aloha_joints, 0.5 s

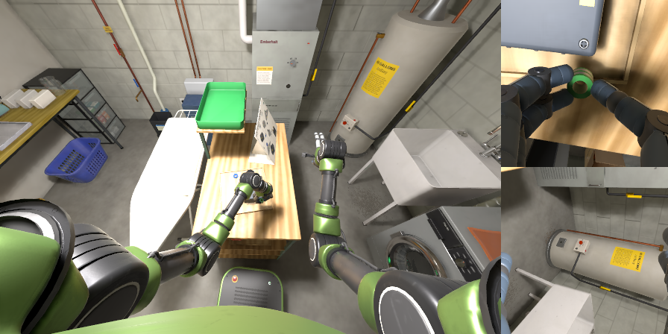R joints 3 17 103 -2 -98 -3, 705 -259 334, 88 -5 -48, 48 4 87, 126, tips 0 -75 146, 12 74 147, -12 74 147. L joints -22 11 79 34 -68 119, 514 -17 91, 0 1 -100, 23 -97 -1, 14, tips 0 14 145, 12 -18 147, -12 -16 146. Torso joints 823. Base. Camera 107 7 969, 58 6 -81, 11 -99 0
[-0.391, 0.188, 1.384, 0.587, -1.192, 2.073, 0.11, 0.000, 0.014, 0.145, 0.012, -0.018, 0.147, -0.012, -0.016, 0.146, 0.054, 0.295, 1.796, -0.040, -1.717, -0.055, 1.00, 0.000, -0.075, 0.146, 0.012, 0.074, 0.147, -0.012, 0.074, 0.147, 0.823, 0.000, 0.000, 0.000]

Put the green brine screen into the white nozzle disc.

[-0.232, 0.342, 1.311, 0.626, -1.365, 1.979, 0.00, 0.000, 0.006, 0.142, 0.012, -0.009, 0.144, -0.012, -0.010, 0.144, 0.054, 0.295, 1.796, -0.040, -1.717, -0.055, 1.00, 0.000, -0.075, 0.146, 0.012, 0.074, 0.147, -0.012, 0.074, 0.147, 0.823, 0.000, 0.000, 0.000]
